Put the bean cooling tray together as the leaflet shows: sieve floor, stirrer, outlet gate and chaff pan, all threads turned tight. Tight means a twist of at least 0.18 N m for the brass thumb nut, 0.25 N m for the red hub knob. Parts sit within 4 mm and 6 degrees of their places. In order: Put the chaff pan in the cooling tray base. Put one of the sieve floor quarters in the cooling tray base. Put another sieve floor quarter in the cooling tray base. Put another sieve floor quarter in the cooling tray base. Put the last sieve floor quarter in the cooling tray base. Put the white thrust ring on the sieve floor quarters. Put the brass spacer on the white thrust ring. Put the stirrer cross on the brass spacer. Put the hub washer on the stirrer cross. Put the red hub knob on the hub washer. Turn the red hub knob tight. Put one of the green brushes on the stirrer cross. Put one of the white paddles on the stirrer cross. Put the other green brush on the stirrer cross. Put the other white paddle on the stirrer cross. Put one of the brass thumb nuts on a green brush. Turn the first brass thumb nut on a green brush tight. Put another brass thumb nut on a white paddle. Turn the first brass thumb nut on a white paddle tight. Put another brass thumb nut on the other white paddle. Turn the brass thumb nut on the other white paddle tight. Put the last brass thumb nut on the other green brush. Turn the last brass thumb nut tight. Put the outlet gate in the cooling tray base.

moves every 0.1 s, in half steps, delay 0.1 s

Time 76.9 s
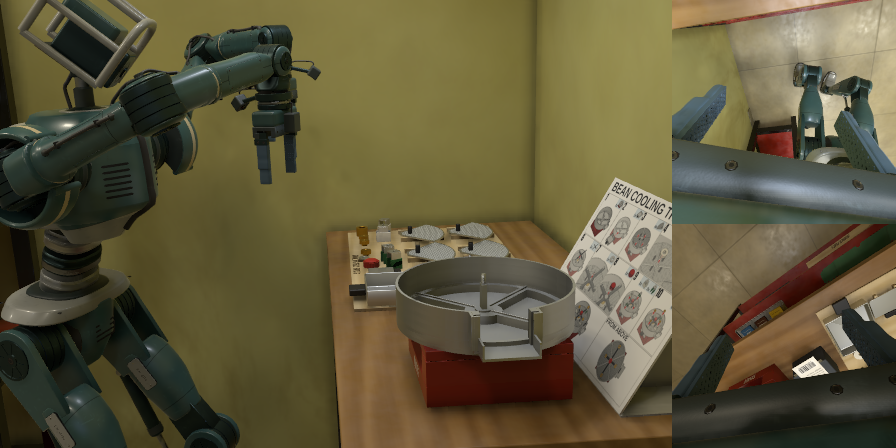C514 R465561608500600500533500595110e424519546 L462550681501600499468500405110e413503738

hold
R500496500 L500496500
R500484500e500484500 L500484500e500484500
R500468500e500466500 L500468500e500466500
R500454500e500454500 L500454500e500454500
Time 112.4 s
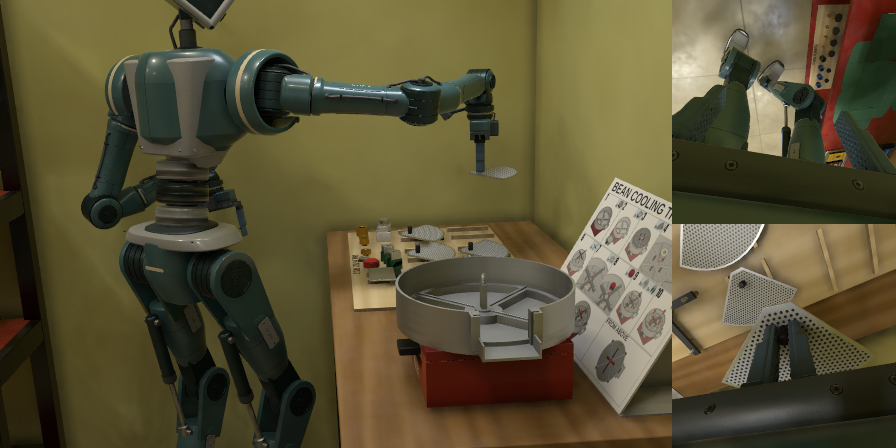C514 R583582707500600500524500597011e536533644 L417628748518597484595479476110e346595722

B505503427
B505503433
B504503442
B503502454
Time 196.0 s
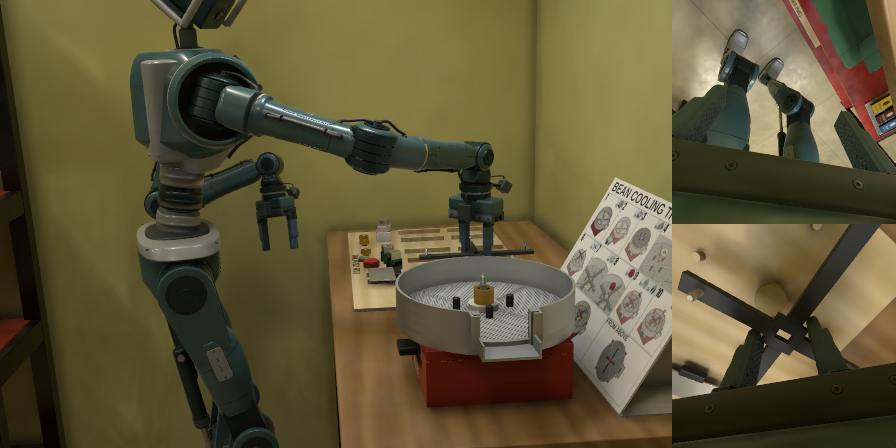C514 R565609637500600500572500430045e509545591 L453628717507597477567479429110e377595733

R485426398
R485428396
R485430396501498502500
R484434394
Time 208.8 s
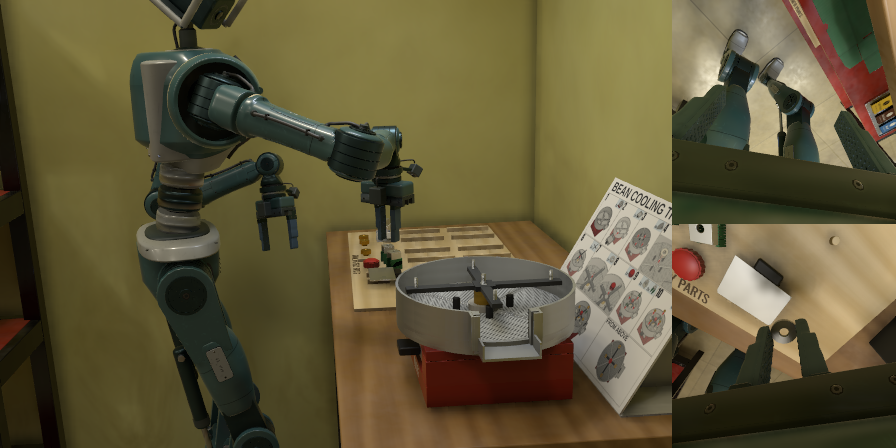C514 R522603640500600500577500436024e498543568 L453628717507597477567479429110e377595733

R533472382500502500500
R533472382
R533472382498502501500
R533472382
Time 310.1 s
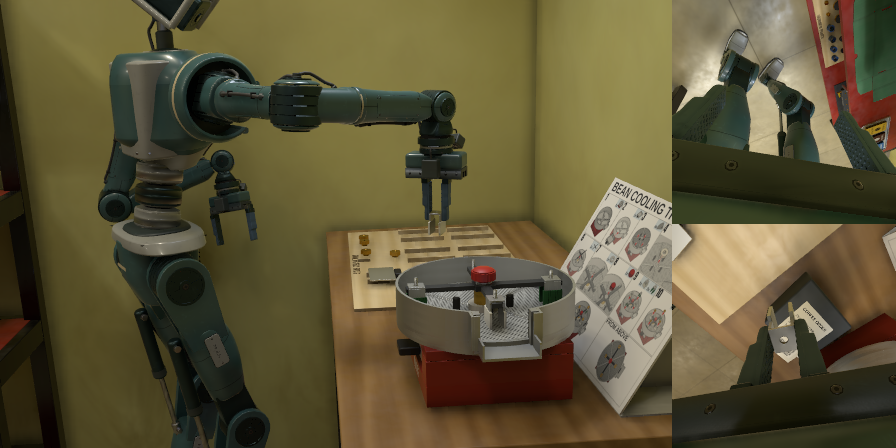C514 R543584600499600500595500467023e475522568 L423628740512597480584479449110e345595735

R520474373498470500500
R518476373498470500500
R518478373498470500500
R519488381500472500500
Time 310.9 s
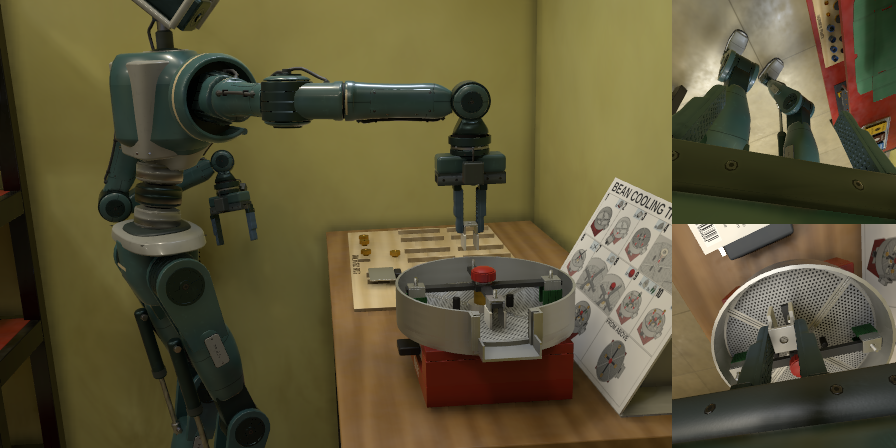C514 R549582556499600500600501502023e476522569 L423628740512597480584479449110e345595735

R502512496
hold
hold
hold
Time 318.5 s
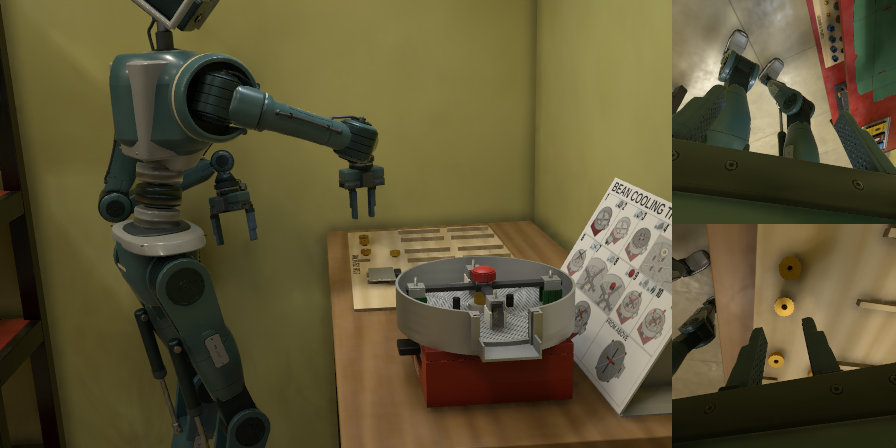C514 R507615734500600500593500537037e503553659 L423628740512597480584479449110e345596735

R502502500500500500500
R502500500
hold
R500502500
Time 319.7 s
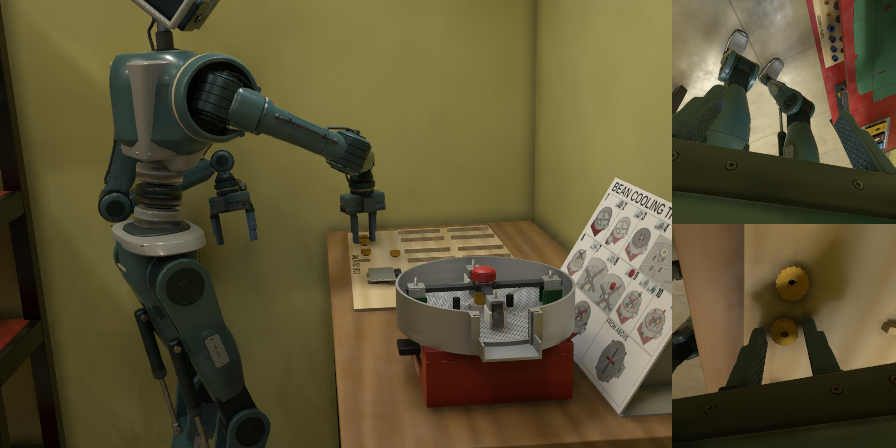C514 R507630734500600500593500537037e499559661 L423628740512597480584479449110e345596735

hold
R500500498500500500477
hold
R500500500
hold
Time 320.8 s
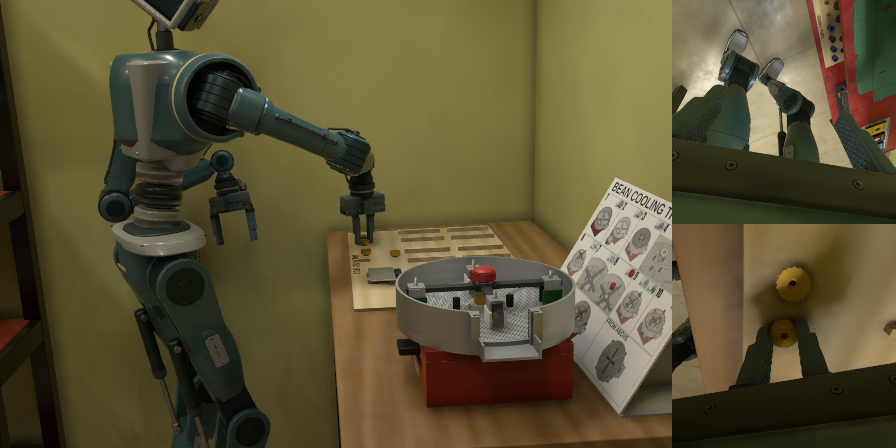C514 R507627734500600500593500537025e500558660 L423628740512597480584479449110e345596735

R505436459500496500500
R507436421500496500500
R508446392500496500500
R509460378498496502500
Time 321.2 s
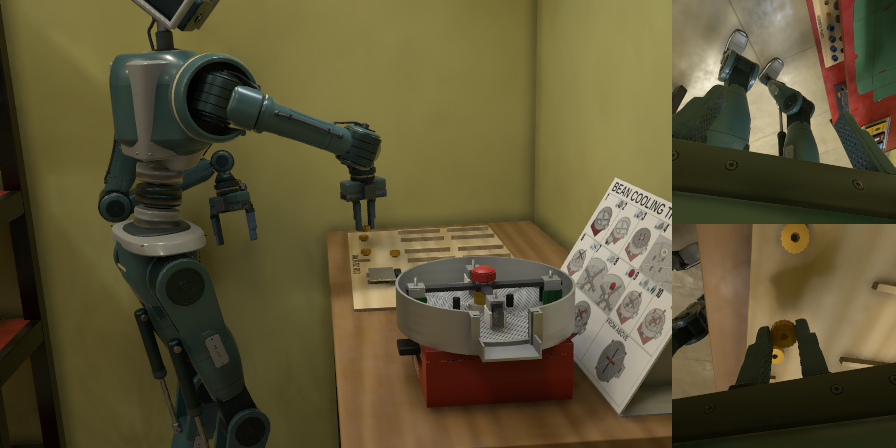C514 R509615717501600501592499540025e506553644 L423628740512597480584479449110e345596735

R510470372498494502500
R510474372
R510476370498496500500
R510476370498494500500
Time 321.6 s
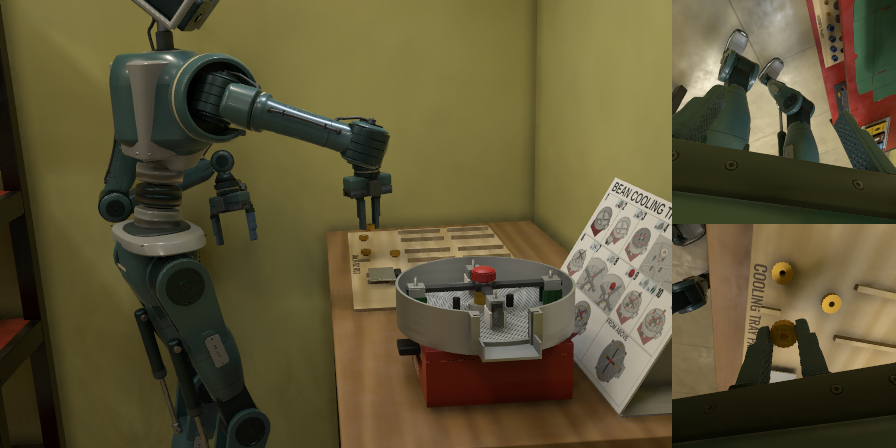C514 R511610693501600501590499543025e507547618 L423628740512597480584479449110e345595735

R510476370498494502500
R510474370500496502500
R510474370500496502500
R510474372498494500500
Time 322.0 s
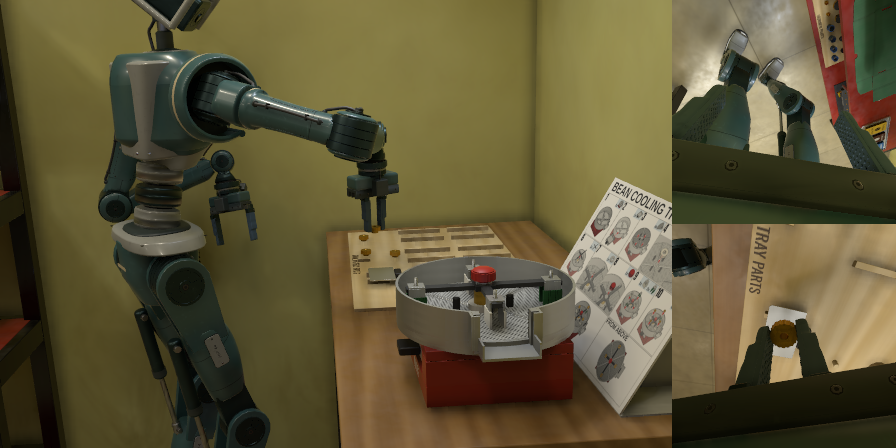C514 R513604666500600501589499546025e498539592 L423628740512597480584479449110e345595735

R510474372498494500500
R510474372500496500500
R510474372500496502500
R510474372498494502500
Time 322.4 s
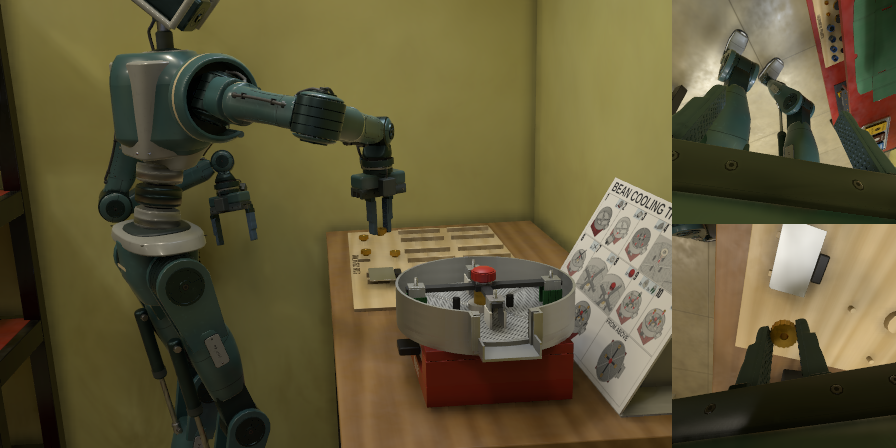C514 R515598636500600501587500550025e482527573 L423628740512597480584479449110e345596735

R510474372
R510474372500496500500
R510474372500494500500e420460465
R510474372e427468474
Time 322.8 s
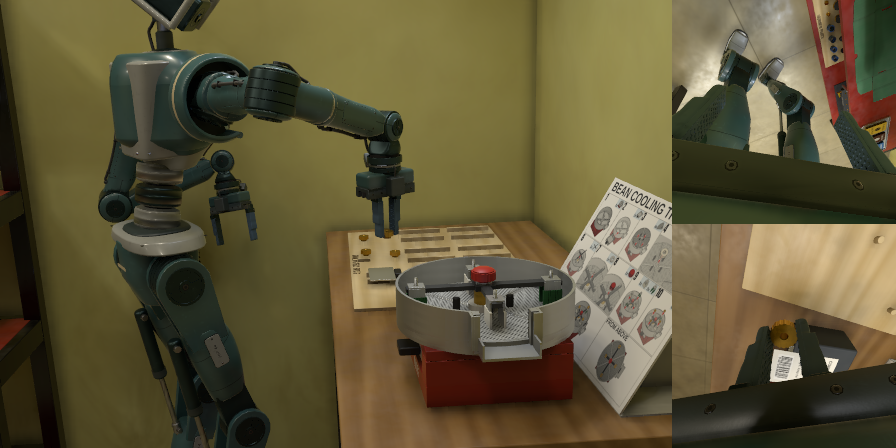C514 R517593612500600501585500553025e464516563 L423627740512597480584479449110e345595735

R510474374500496500500
R510474372498494500500
R510474374498494500500
R510476374500494500500
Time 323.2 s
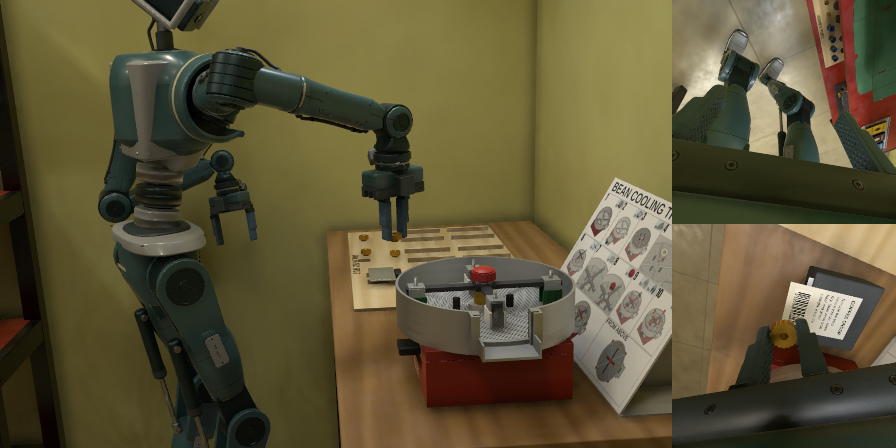C514 R520587582500600501583500556025e452510560 L423628740512597480584479449110e345596735

R510474372500494500500e475498495
R510474372e483504496
R508476374498496500500e496504498
R508478376498494500500e508510499
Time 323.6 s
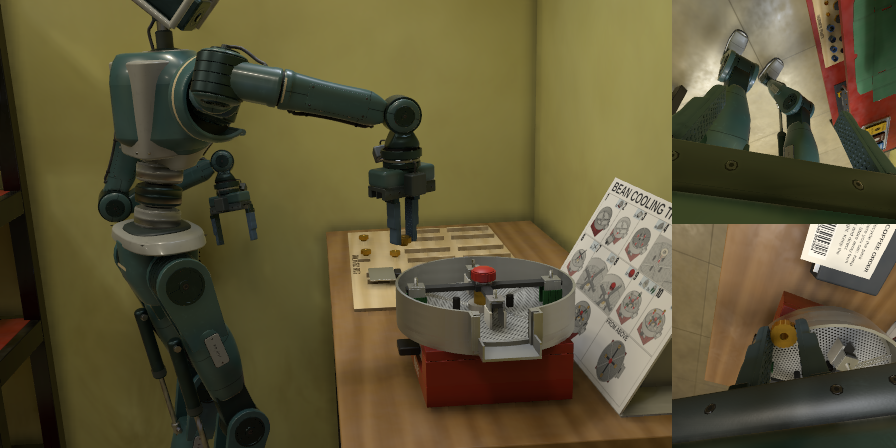C514 R522583558500600501581500558025e449510560 L423628740512597480584479449110e345595735

R509488384498494500500
R509504396
R506524427498498500500
R504536461
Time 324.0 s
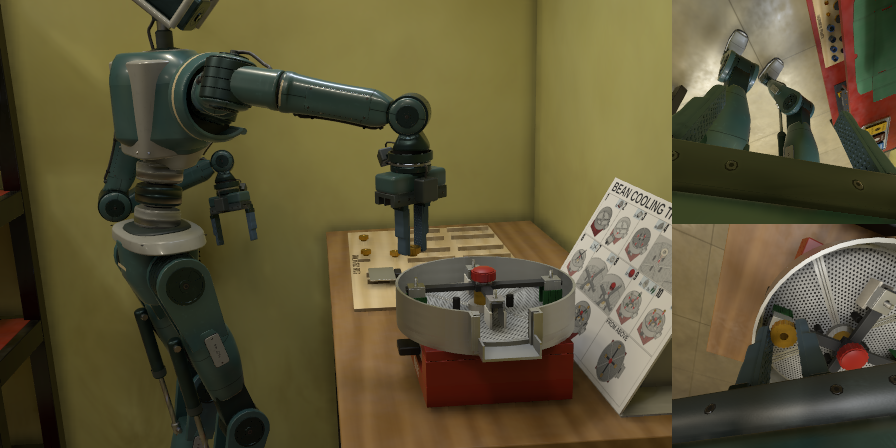C514 R523583537500600501580500560025e453513560 L423628740512597480584479449110e345595735

R503528488498498500500
hold
hold
hold
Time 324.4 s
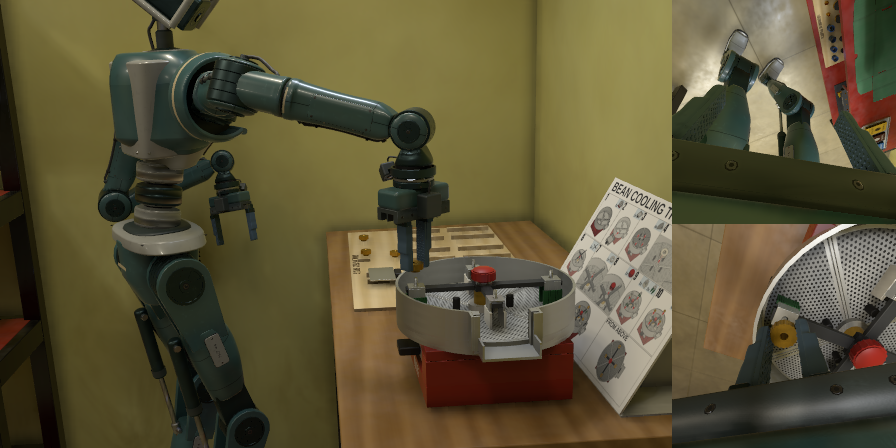C514 R524587536500600500579500561025e455514560 L423628740512597480584479449110e345595735

R502502500
R502504500
R502508502
R500510502
R500512500
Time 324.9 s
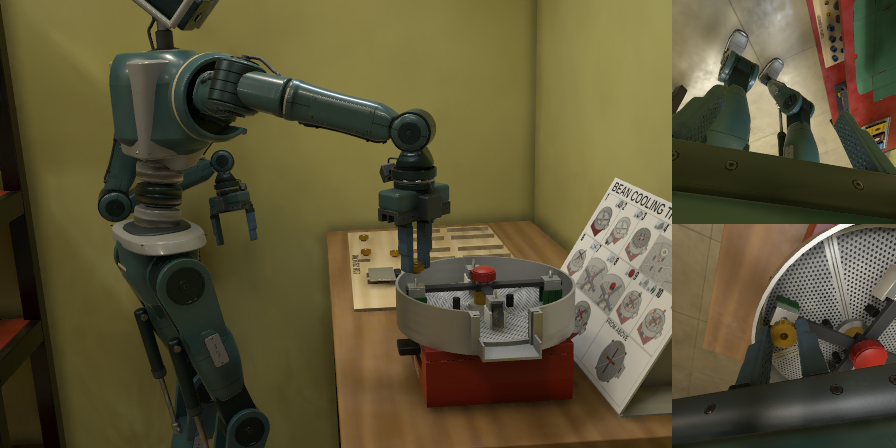C514 R524588536500600500579500561025e455514560 L423628740512597480584479449110e345595735

R500512500
R500510500
R500510500
R500498500
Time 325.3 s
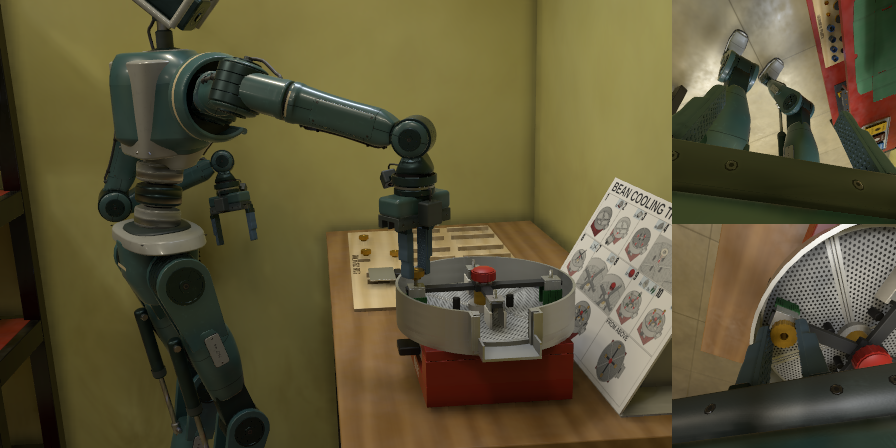C514 R524590536500600500579500561025e456515560 L423628740512597480584479449110e345595735

hold
hold
hold
hold
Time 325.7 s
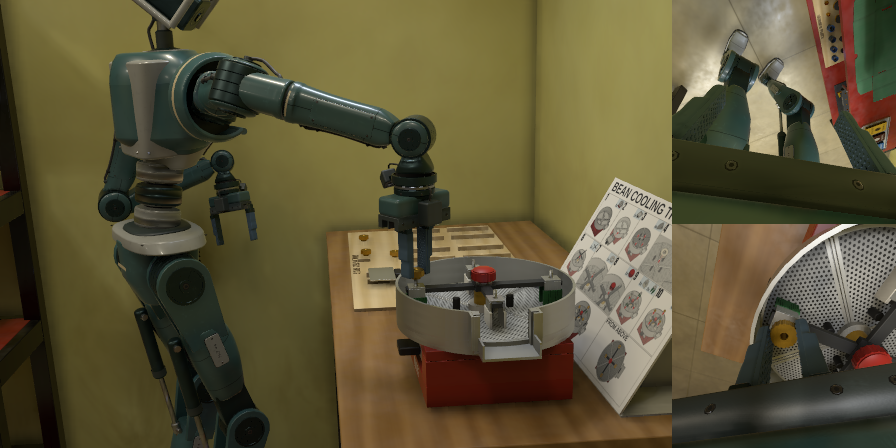C514 R524590536500600500579500561025e456515560 L423628740512597480584479449110e345595735

hold
R500490500
R500484500
hold
hold
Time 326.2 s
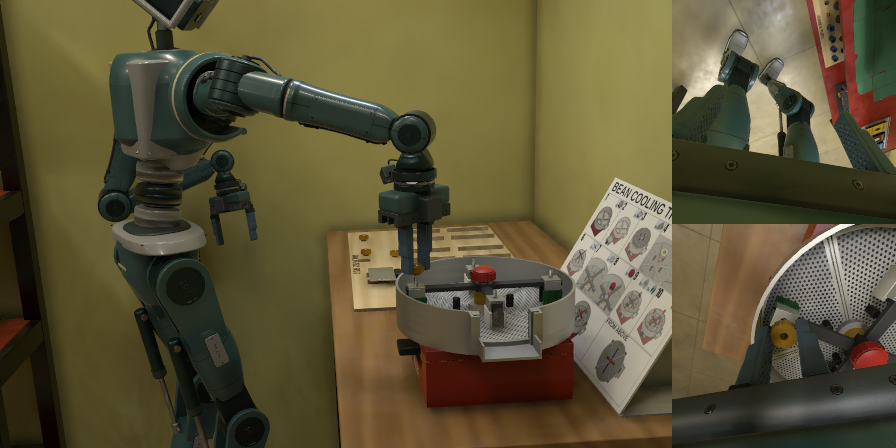C514 R524588536500600500579500561025e455514560 L423628740512597480584479449110e345595735

hold
R500502500
R500504500
R500508500
R500510500
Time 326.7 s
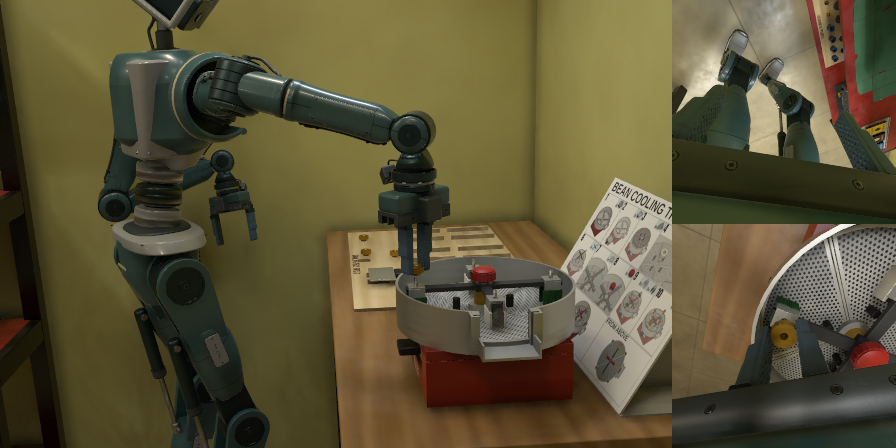C514 R524589536499600500579500561025e456514560 L423628740512597480584479449110e345595735

R500510500
R500510500
R500510500
R500510500
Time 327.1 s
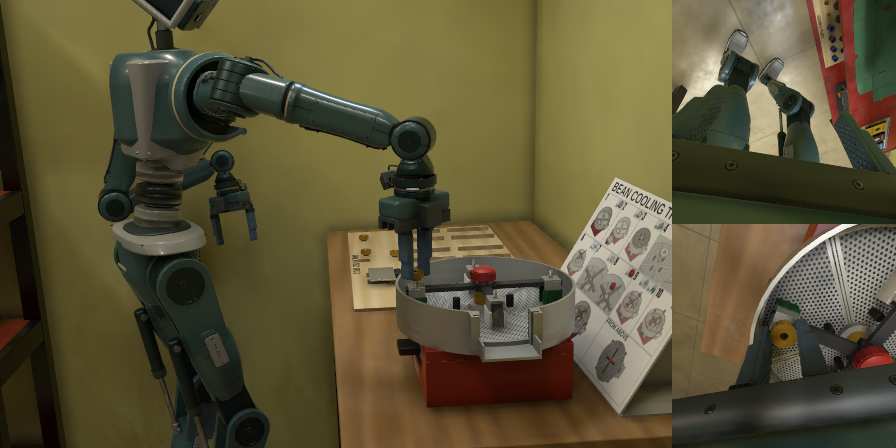C514 R524591536499600500579500561025e456515561 L423628740512597480584479449110e345595735

R500510500
R500510500
R500500500
hold
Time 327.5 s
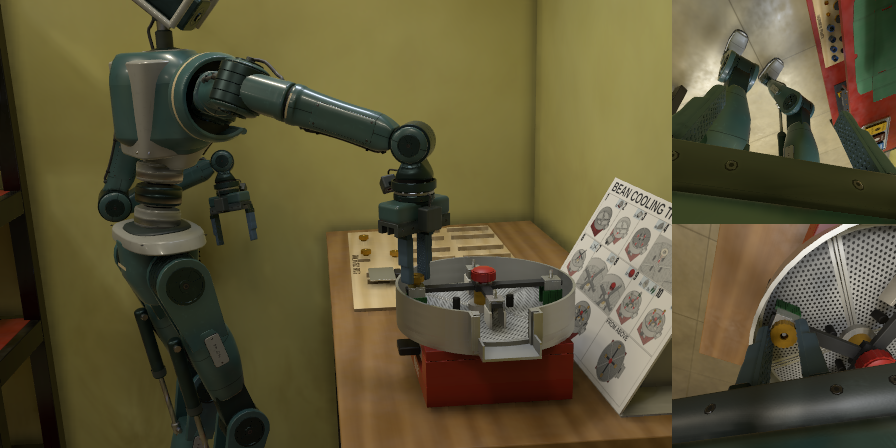C514 R524592536499600500579500561025e456515561 L423628740512597480584479449110e345595735

hold
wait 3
R500500500500506500500
R500500500500546500500
R502500500500588500500
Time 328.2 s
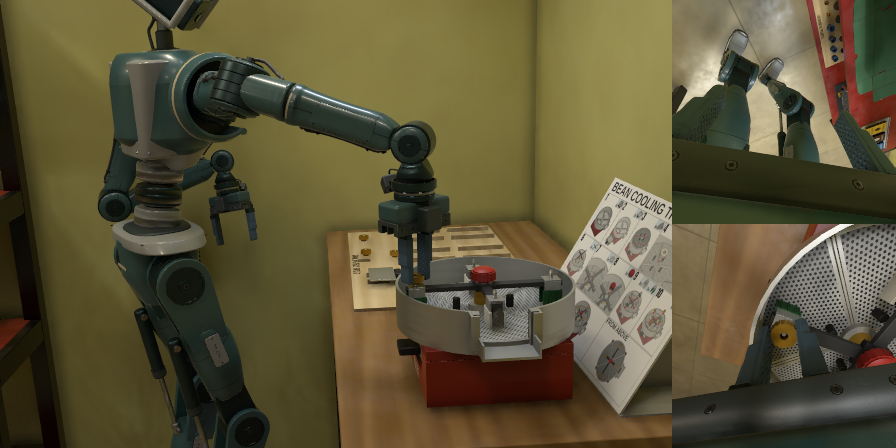C514 R524592536499600500591500542025e457515561 L423628740512597480584479449110e345595735

R502500500500610500500
R502500500500612500500
R502500500498614500500e500496502
R502500500498616500500
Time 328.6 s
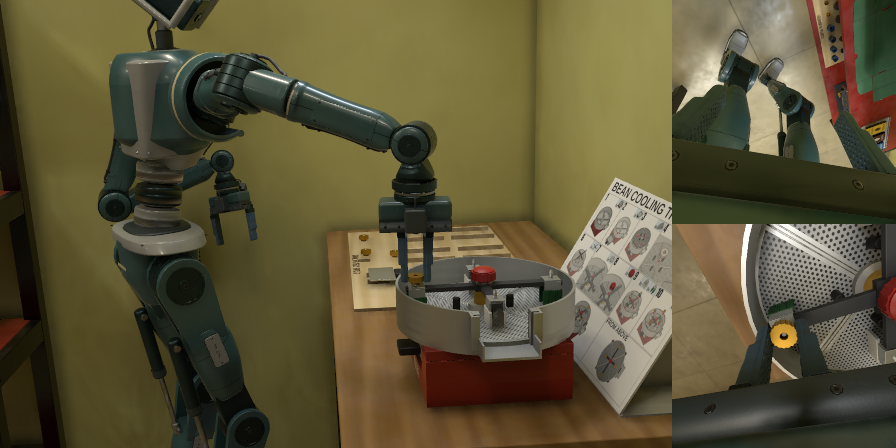C514 R524592536499600501593501462025e458513561 L423628740512597480584479449110e345595735

R502500500498616500500
R502500500498614500500
R502500500498614500500e500496502
R502500500498616498500
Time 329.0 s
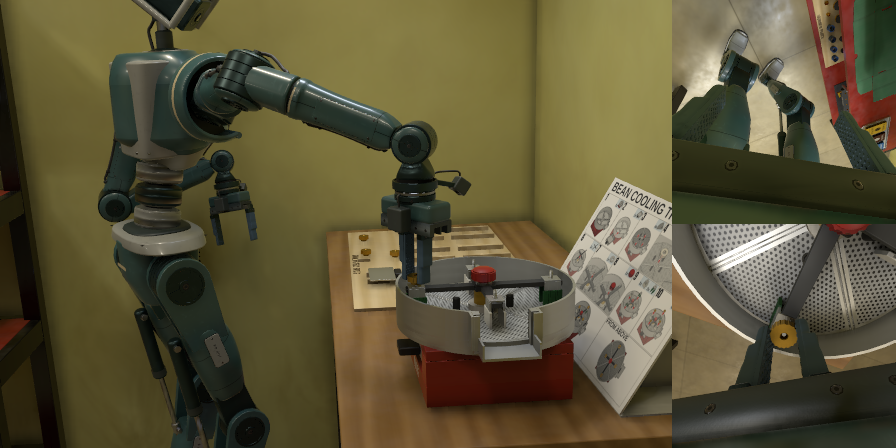C514 R524592535499600501534501406025e459512562 L423627740512597480584479449110e345595735

R502500500500616498500
R502498500500614498500
R502498500498614500500
R502498500498616500500e502496502
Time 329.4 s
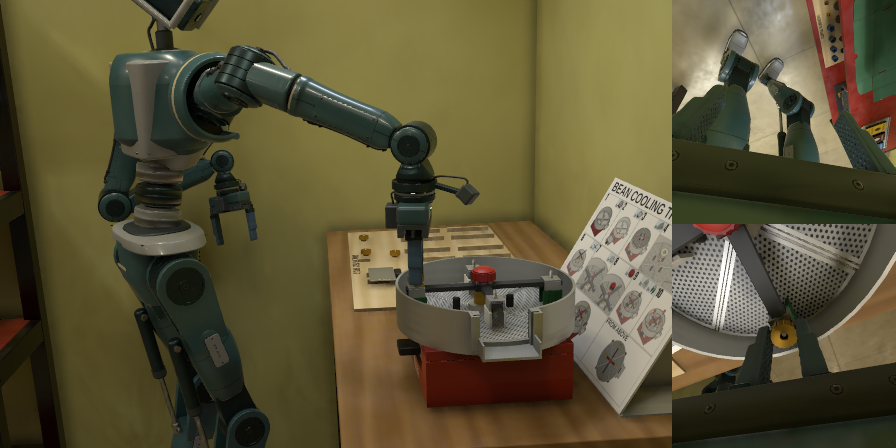C514 R524592535499600501454500411025e459510562 L423628740512597480584479449110e345595735

R502498500498616500500
R500498500498614500500
R500498500498614500500
R502498500498614500500
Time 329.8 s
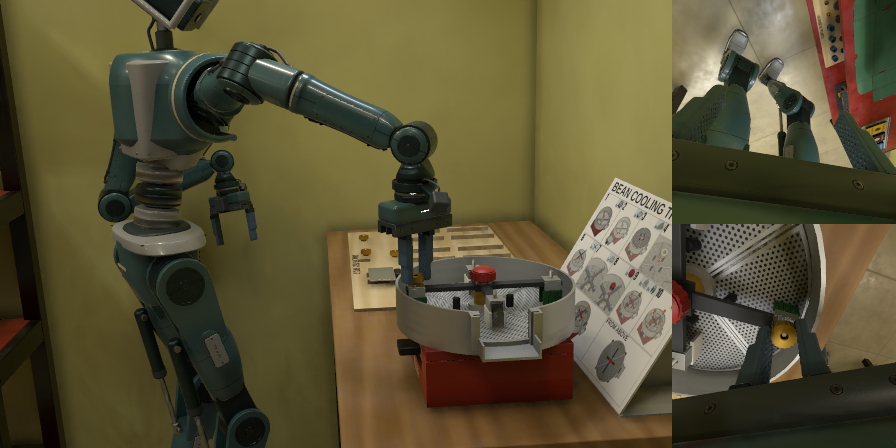C514 R524592535499600501406500465025e460508563 L423627740512597480584479449110e345595735

R502498500498614500500e502496502
R502498500498614500500
R502498500498616500500
R502498500498614500500
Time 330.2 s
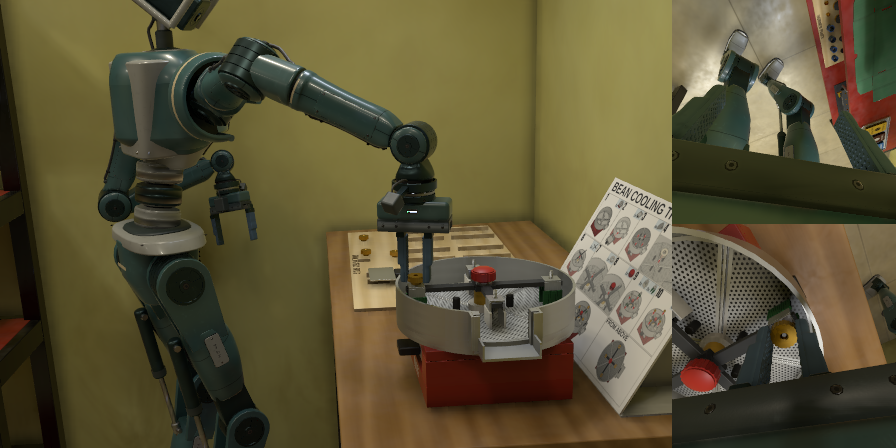C514 R524592535499600500416499555025e461507563 L423627740512597480584479449110e345595735

R502498500498614500500
R502498500500608498500
R502498500500570498500
hold
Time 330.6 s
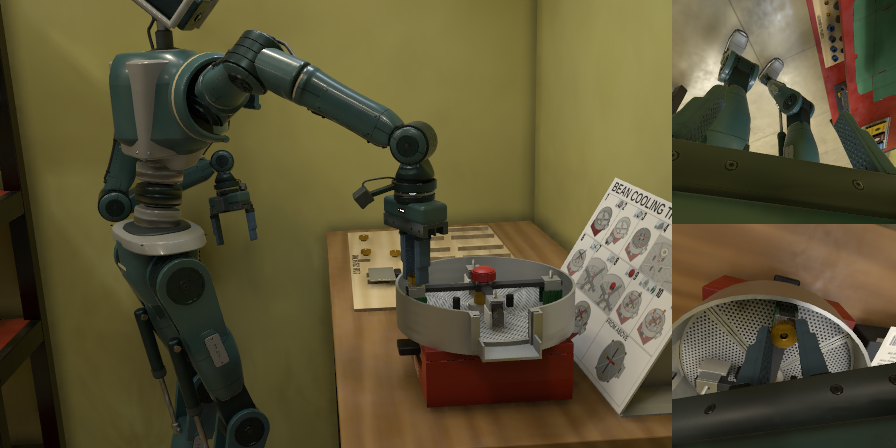C514 R524592535499600501462499592025e463505565 L423628740512597480584479449110e345595735

hold
hold
R500500500500500500500
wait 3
R500500500500500500510
R500500500500500500509
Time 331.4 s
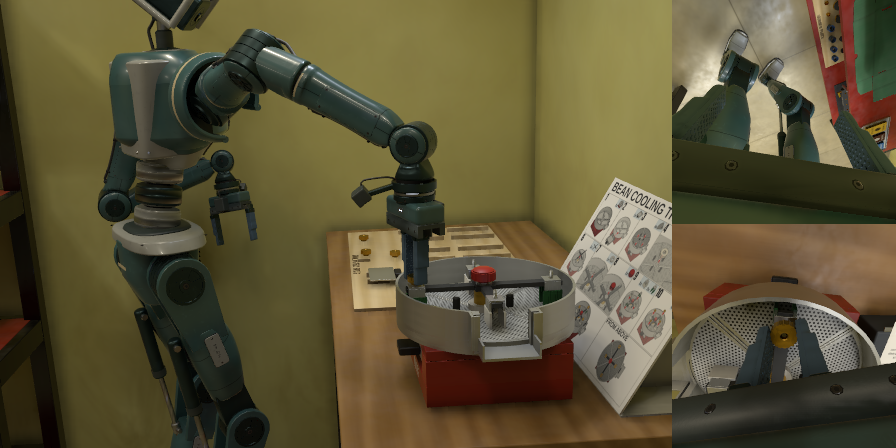C514 R524592535499600501464499593029e463505565 L423628740512597480584479449110e345595735

hold
hold
R500500500500480500500
R502498500500436500500
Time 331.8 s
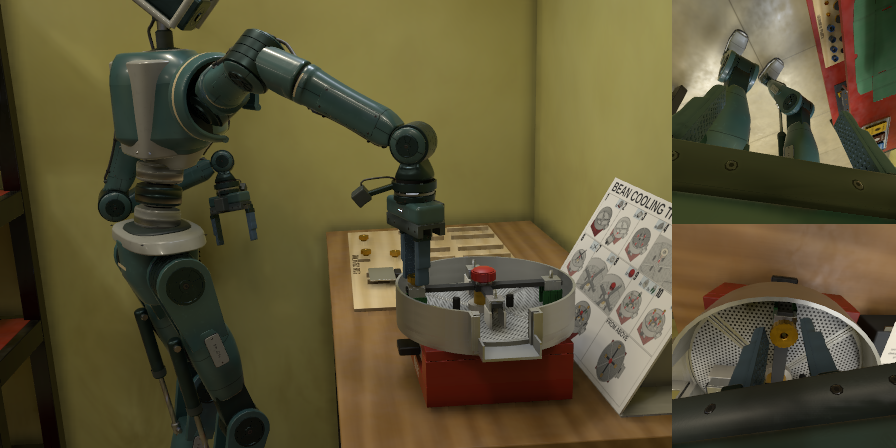C514 R524592535499600501463499593034e463505565 L423628740512597480584479449110e345595735

R502498500500398500500
R502500500500382500500
R500500500502378500500
R500500500502378500500e491514493
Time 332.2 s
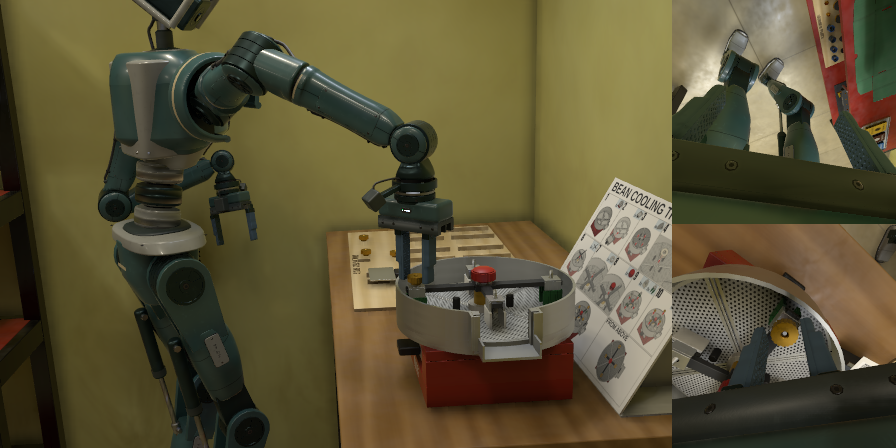C514 R524592535500600501406499535034e462506564 L423628740512597480584479449110e345595735

R500500500500378500500
R500502500500380500500
R498500500500380500500
R500500500500378500500
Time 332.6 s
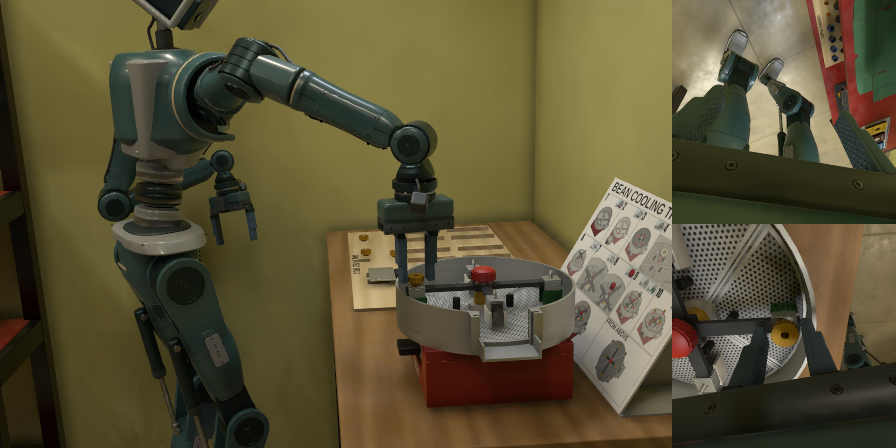C514 R524592535500600501408500460034e460508563 L423628740512597480584479449110e345595735

R500500500500378500500e491512495
R500500500502380500500
R500500500502378500500
R500500500500378500500
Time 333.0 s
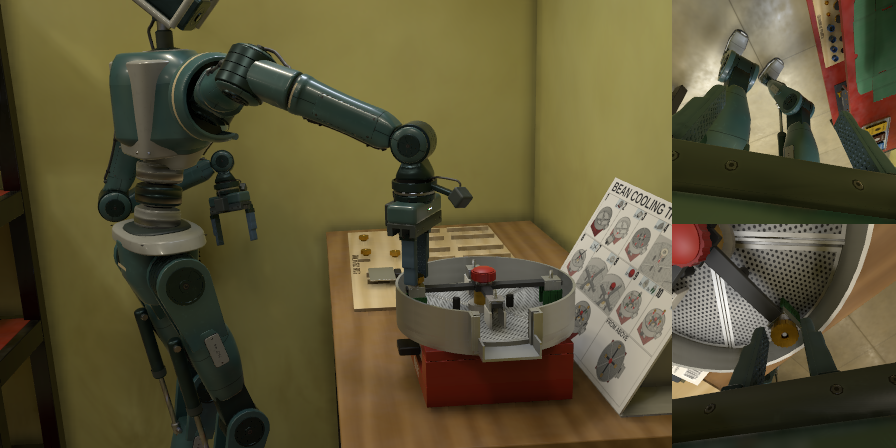C514 R524592535500600501484501401034e459510562 L423628740512597480584479449110e345595735

R500500500500380500500
R500500500500378500500e495514494
R500500500502378500500
R500502500502378500500
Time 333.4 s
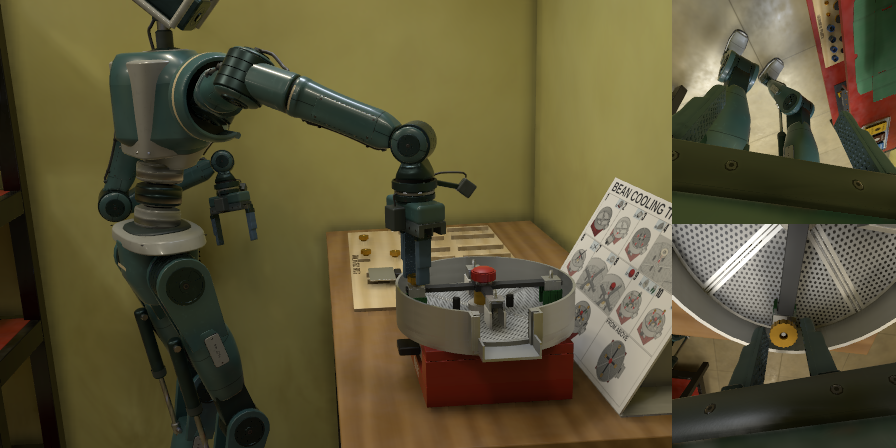C514 R524592536500600500558500418034e458512561 L423627740512597480584479449110e345595735

R498502500500380502500
R500500500500378500500
R500500500500378500500
R500500500500380500500e496512496
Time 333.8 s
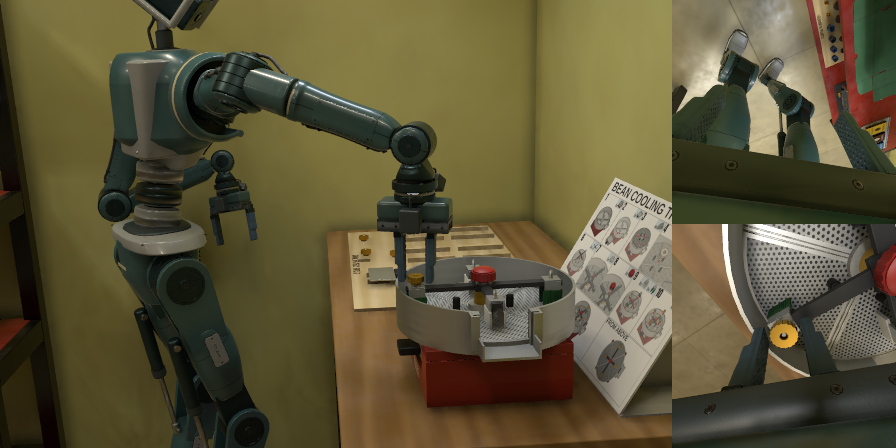C514 R524592535500600500600500504034e457513561 L423628740512597480584479449110e345595735

R500500500502398500481
R500500500502442500500
hold
R500500500500498500500
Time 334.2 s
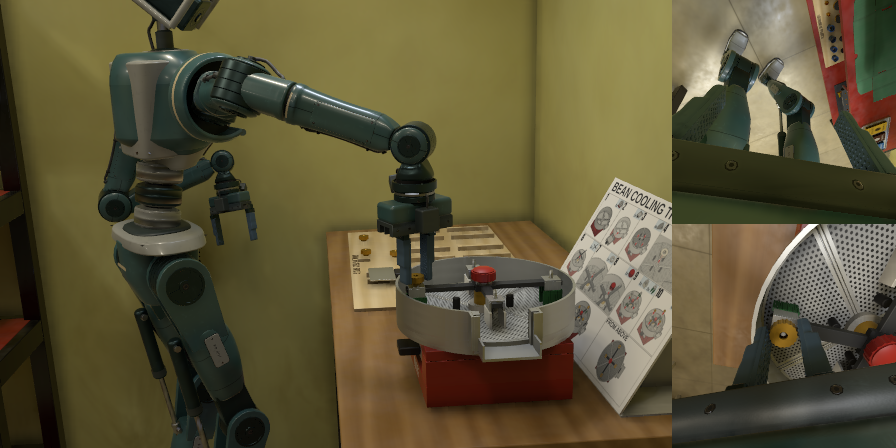C514 R524592535500600501587500549026e457514561 L423628740512597480584479449110e345595735

R500500500500516500500
R500500500498560500500
R500500500498598500500
R500500500500612500500
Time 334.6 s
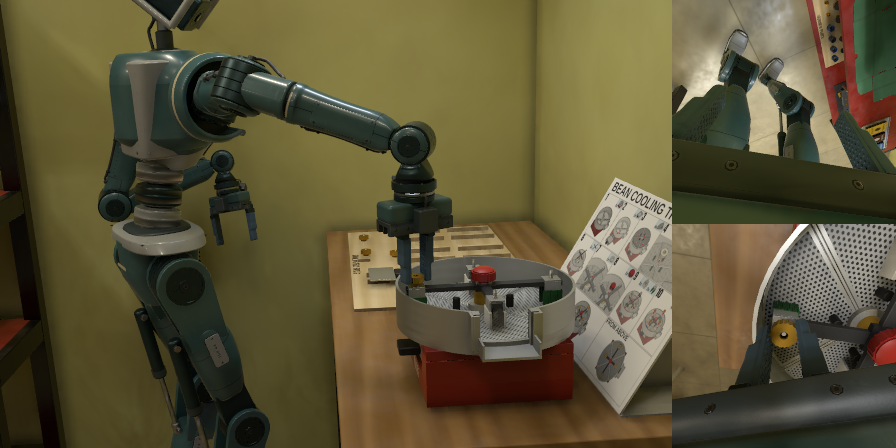C514 R524592535500600500597500523025e457513561 L423628740512597480584479449110e345595735

R500500500500614500500e504500500
R500500500500614500500
R502500500498614500500
R502500500498614500500
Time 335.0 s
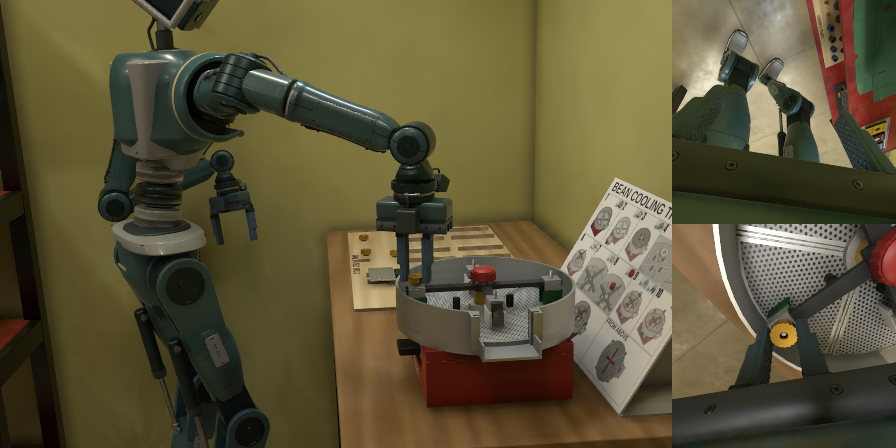C514 R524592535500600501583500444025e458512561 L423627740512597480584479449110e345595735

R502500500500614500500
R502500500500614500500e502498502
R502500500498616500500
R502500500498616500500
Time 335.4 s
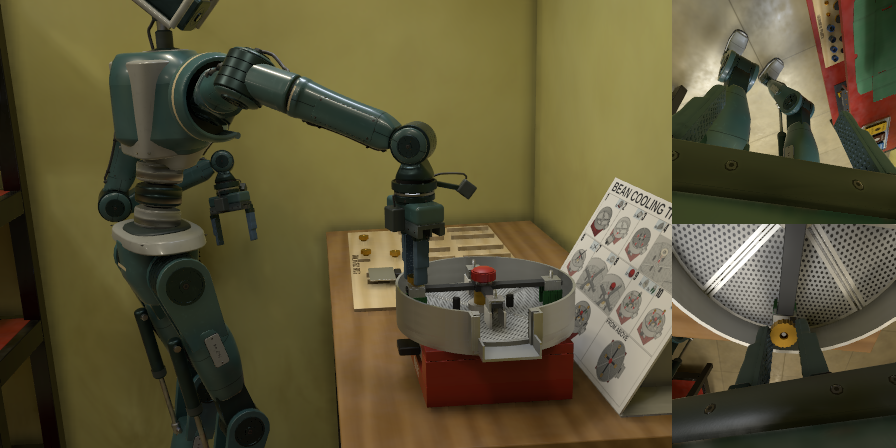C514 R524592535499600501515501401025e459511562 L423628740512597480584479449110e345595735

R502500500498614500500
R502500500498614500500
R502500500498614500500
R502498500498614500500e500494502
